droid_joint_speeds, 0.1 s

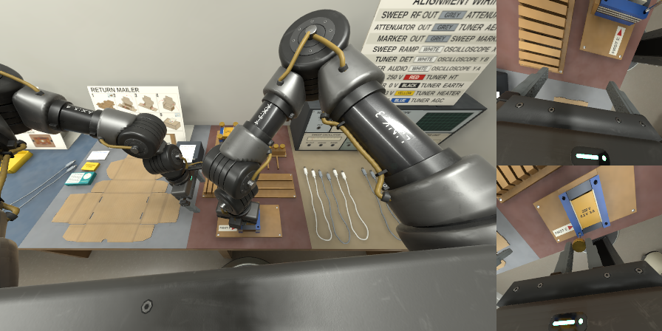R joints 105 -15 -116 126 -58 -6 -120, 294 11 134, 2 2 -100, -25 -97 -2, 24. L joints 99 29 -121 126 -51 -8 87, 404 151 123, -2 -21 -98, -100 8 0, 110. Torso joints 783. Base. Head -4 54. Camera 123 -6 669, 58 -5 -81, -8 -100 0

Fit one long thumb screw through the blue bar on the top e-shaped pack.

[-0.08, 0.00, -0.09, -0.05, 0.04, -0.07, -0.64, 0.89, 0.00, -0.01, 0.00, -0.01, 0.00, 0.00, 0.00, 0.00, 0.000, 0.000, 0.000, 0.00, 0.00, 0.00]
